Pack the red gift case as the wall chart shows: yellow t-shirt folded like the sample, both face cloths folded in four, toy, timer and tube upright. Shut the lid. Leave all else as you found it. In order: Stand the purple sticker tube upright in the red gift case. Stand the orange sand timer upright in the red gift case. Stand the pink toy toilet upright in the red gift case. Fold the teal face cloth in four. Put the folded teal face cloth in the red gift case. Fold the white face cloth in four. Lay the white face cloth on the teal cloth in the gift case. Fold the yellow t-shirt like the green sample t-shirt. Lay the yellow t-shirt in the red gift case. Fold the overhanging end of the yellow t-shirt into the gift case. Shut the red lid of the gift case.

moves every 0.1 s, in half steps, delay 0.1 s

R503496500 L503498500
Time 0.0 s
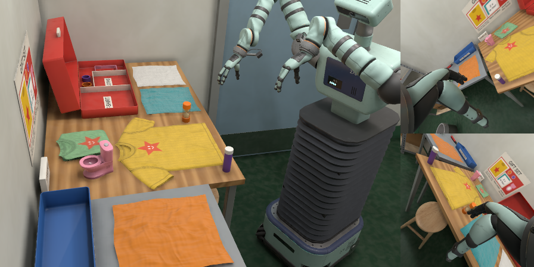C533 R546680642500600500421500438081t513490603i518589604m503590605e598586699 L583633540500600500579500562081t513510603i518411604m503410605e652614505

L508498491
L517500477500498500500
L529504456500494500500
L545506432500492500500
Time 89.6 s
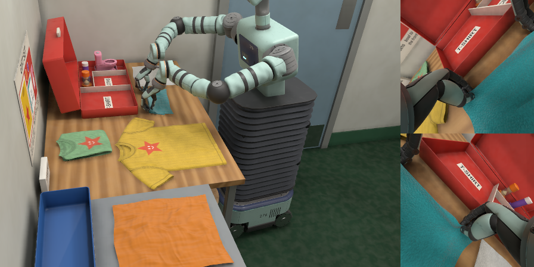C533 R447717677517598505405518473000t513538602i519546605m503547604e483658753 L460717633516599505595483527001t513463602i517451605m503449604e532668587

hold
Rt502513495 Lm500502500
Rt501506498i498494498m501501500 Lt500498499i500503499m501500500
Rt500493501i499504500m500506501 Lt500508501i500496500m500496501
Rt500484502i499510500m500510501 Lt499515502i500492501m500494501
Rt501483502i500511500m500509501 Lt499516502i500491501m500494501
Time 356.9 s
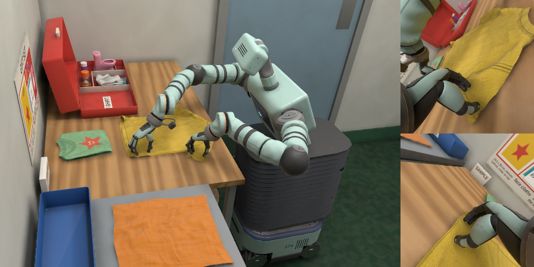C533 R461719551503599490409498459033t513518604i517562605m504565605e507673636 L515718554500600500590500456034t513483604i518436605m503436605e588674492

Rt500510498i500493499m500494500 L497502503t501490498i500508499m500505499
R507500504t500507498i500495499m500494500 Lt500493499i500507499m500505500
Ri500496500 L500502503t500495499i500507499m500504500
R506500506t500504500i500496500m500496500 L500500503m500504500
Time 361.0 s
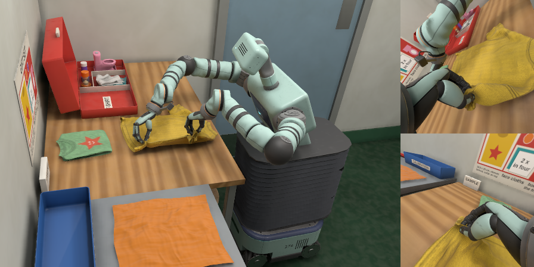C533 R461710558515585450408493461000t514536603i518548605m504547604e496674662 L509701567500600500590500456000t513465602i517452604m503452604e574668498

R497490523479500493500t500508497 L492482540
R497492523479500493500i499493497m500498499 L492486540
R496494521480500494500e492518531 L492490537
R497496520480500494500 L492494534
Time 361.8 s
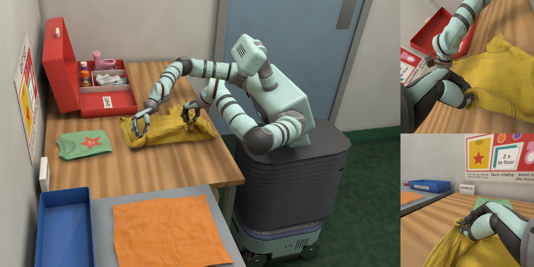C533 R459708566521565427408489464000t513536603i518547605m504546604e494682677 L505699581500600500590500456000t513465602i517452604m503452604e560666506

R499502513483500494500t501509497 L493506527
R499502513484500496500 L496506524
R500502514487500496500i499492497m500498499 L497510523
R501504513487500496500t501510496m500497499 L496512521
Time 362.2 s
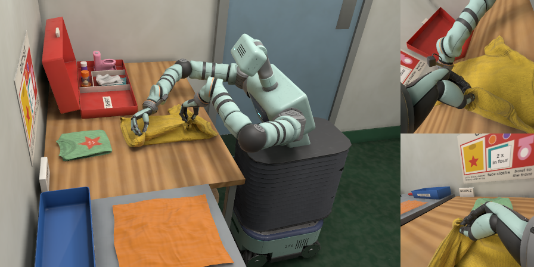C533 R458709568523556420407488465000t513536603i518547605m504545604e494687682 L504702587500600500590500456000t513465602i517452604m503452604e555667509

R501506510487500496500 L496516518
R500506508489500497500 L497518517
R501508507491500497500 L499518513e487508510
R503506506494500497500 L499518510
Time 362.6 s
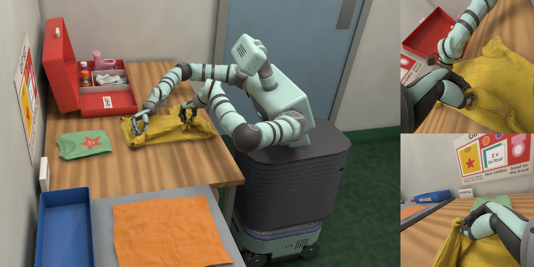C533 R458711570525548416407488466000t513536603i517547605m504545604e494692684 L502706590500600500590500456000t513465602i517452604m503452604e552668512

R503506503 L500520508
R503508503 L501520507
R503508503 L501520504
R503506503 L501520504
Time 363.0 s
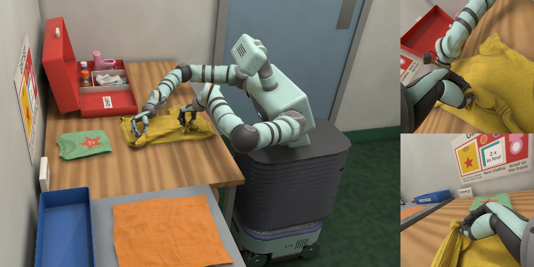C533 R457713570525547415407488466000t513536603i517547605m504545604e494694685 L502711592500600500590500456000t513465602i517452604m503452604e551671512

L501516501
R503500500 L501508501
R504500499 L501502501
hold
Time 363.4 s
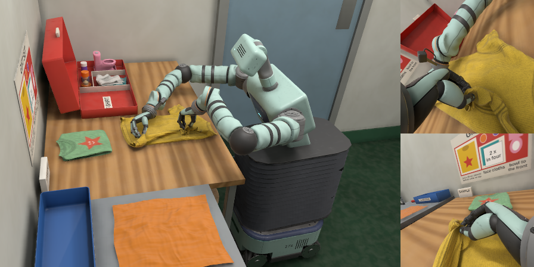C533 R457714570525547415407488466000t513536603i517547605m504545604e494695685 L502714592500600500590500456000t513465602i517452604m503452604e550672512

R504498501 L503498500
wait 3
R504496499
R506498497 L501496499
hold
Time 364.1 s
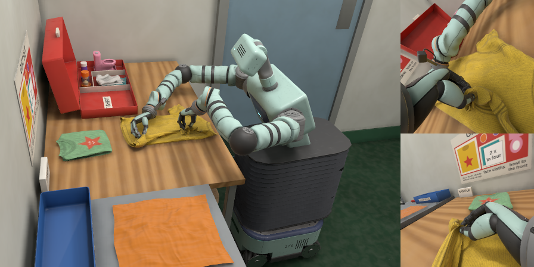C533 R457714570525547415407488466000t513536603i517547605m504545604e494695685 L502714592500600500590500456000t513465602i517452604m503452604e550673512

L503498500
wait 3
R501496501
Rt501507497i500494497m500499499
R500496503t500497500i501502499m500505500
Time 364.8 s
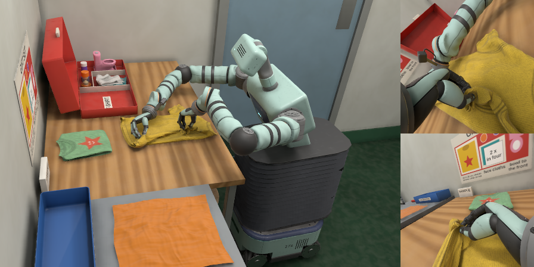C533 R457714570525547415407488466000t513536603i517547605m504545604e494695685 L502714592500600500590500456000t513465602i517452604m503452604e550673512

R500498503t500494501i501502500m500504501
R499498501t500487502i500509501m500510501
Rt500492501i500505501m500504501
R501496501t500491500i500508500m500508500
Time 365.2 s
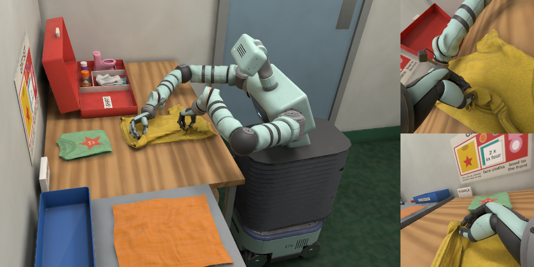C533 R456714571525547415407488466012t513528604i518552605m503552605e494694685 L502714592500600500590500456000t513465602i517452604m503452604e550673512

R501496501t500498500i500501500m500501500
R500496503t500494500i500506500m500506500
Rt500493500i500507500m500507500
R501496501t500493500
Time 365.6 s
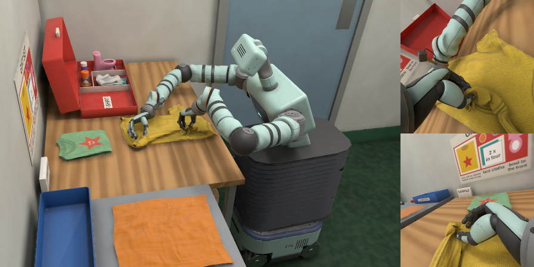C533 R456714571525547415407488466023t513522604i518557605m503557605e494693685 L502714592500600500590500456000t513465602i517452604m503452604e550673512

hold
hold
hold
R503496503501500501500m500501500e500490497 L504492499
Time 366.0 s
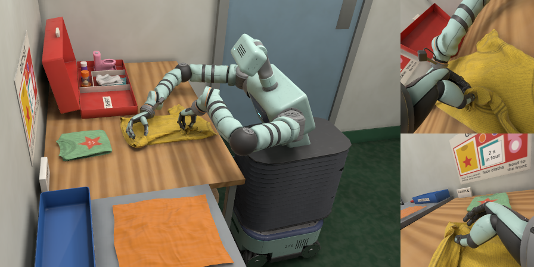C533 R455714571525547415407488466034t513516604i518562605m503562605e494693684 L502714592500600500590500456000t513465602i517452604m503452604e550673512

R501492507503500503500t500498500i500502500m500502500e500482497 L504486496
R501484513506500503500 L506480491
R502482518509500503500t500498500i500502500m500502500 L510474487
R499480524510500501500 L513472484
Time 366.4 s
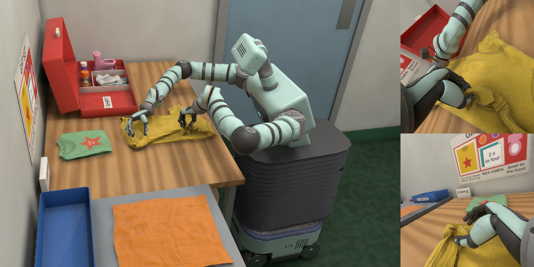C533 R454712574524551417407488465037t513515604i518564605m503564605e494688686 L503711590500600500590500456000t513465602i517452604m503452604e552670511

R500478525511500503500t500498500i500501500m500502500 L511470483
R502478527511500506500i500501500m500501500 L510474482
R503480525513498507500 L511478480
R503480528518494510500 L513480479
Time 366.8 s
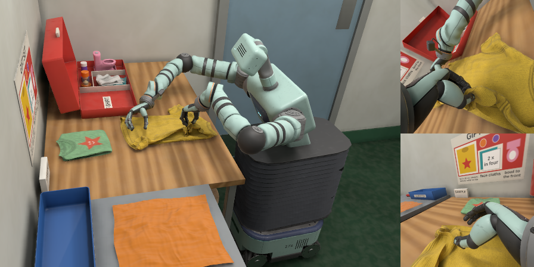C533 R453708580523559422408488464040t512513604i518565605m503566605e495681690 L505706585500600500590500456000t513465602i517452604m503452604e557668508

R506478531521490513500i500501500 L514480477
R510476535521490513500 L517482472
R512476537520490514500 L518484467
R513476538520490514500 L517484466
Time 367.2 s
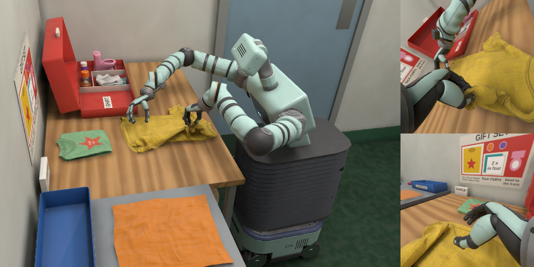C533 R454704588521572434412485455040t512513604i518566605m503566605e497675695 L508702579500600500590500456000t513465602i517452604m503452604e564667503

R514478540521492513500m500501500 L515486467
R516478541521492513500 L515488470
R517480542521490513500 L514490477
R519482541521490513500 L508494489
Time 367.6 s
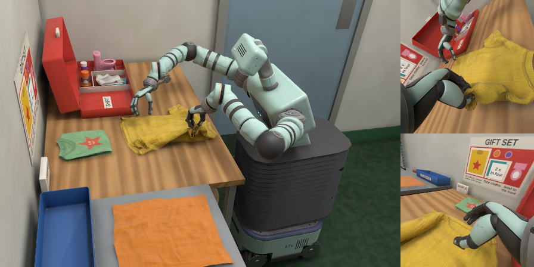C533 R457701596518583446416484448041t512513604i518566605m503566605e499671699 L511700573500600500590500456000t513465602i517452604m503452604e569667500

R519484541520490514500t500499500
R519486541520490514500 L500500508
R520490539521490513500e511480514 L499504521
R521494538518490510500 L497508528
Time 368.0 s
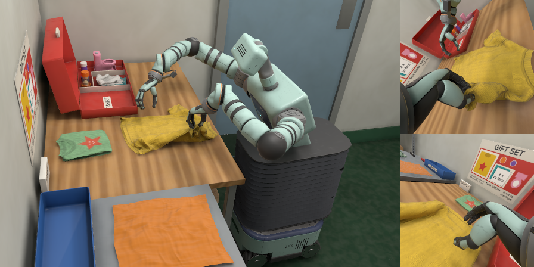C533 R461698606511592463423485438042t512512604i518566605m503567605e503666706 L511701574500600500590500456000t513465602i517452604m503452604e569667500

R520494537517490508500 L497510528
R521494535516490507500 L496512527
R521496535511488506500 L496512524
R521496535511488506500 L497512523
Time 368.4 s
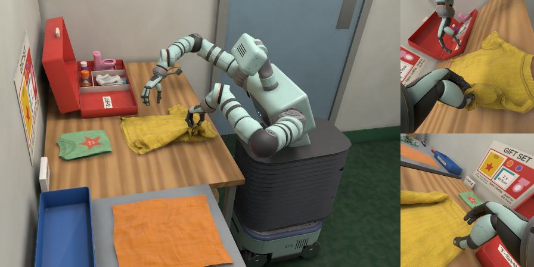C533 R465698615508596474429487431042t512512604i518566605m503567605e507664711 L510704580500600500590500456000t513465602i517452604m503452604e563667503

R523498537513490504500 L497512520
R524498535513490504500 L496512518
R524498535511488506500 L497512517
R524498535511488506500 L499514516
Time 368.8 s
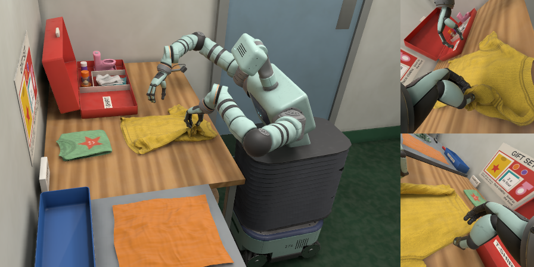C533 R470698623506598484435491424042t512512604i518566605m503567605e510663717 L509708584500600500590500456000t513465602i517452604m503452604e559669506

R527498535513490504500 L499514513
R528498534513490504500 L499514510
R527498535513488504500 L500514508
R528498534511488506500 L500514508
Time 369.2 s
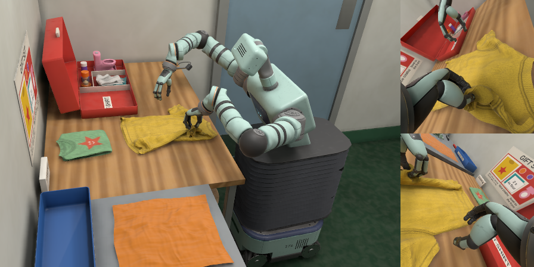C533 R475699631503600493442496418042t512512604i518566605m503567605e515663722 L508711587500600500590500456000t513465602i517452604m503452604e557671507

R527500530511490506500 L500514506
R520500523509494503500 L500510503
R513498513507496501500 L501506501
R509498506
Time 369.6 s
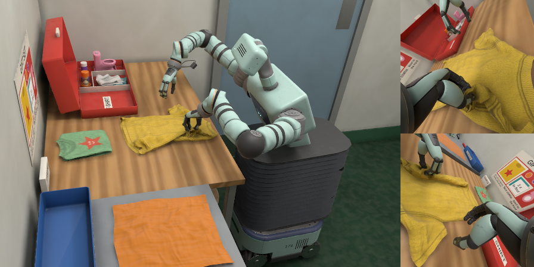C533 R479699637500600500447500415042t512512604i518566605m503567605e518663725 L508714588500600500590500456000t513465602i517452604m503452604e555672508

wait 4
R501496499
hold
R501496499
hold
hold
